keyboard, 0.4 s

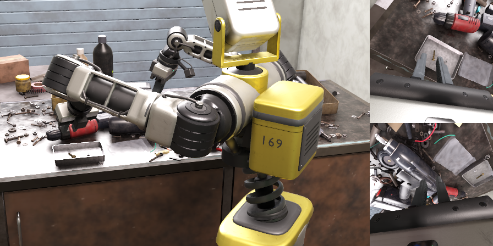R -80 611 1680, -32 94 10, -32 -1 -95, 20. L -321 646 1485, -35 76 55, 84 0 54, 22. Camera 1619, 1 39 92, 100 -3 0

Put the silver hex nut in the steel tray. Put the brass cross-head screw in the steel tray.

L> d2 r40 s54
